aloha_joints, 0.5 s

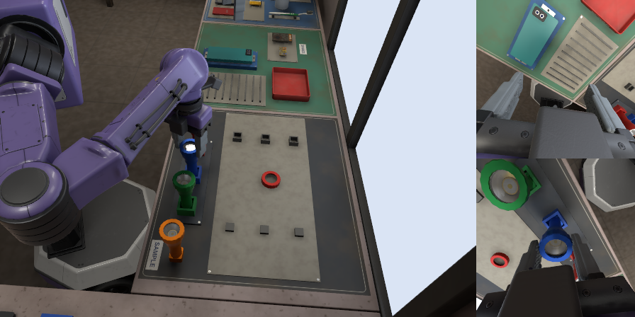R joints 138 96 42 139 50 114 -35, 337 -321 122, 0 0 -100, -68 74 0, 47. L joints 137 -3 25 70 8 -83 50, 581 82 230, 0 0 -100, 0 -100 0, 94. Torso joints 682. Base. Camera 224 -873 722, 26 60 -75, 94 -35 4
[2.387, -0.049, 0.444, 1.217, 0.133, -1.447, 0.879, 1.00, 2.411, 1.678, 0.735, 2.426, 0.864, 1.994, -0.618, 0.50, 0.682, 0.000, 0.000, 0.000]

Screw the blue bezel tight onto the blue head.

[2.387, -0.049, 0.444, 1.218, 0.133, -1.447, 0.879, 1.00, 2.482, 1.681, 0.665, 2.423, 0.855, 2.007, 0.566, 0.44, 0.682, 0.000, 0.000, 0.000]
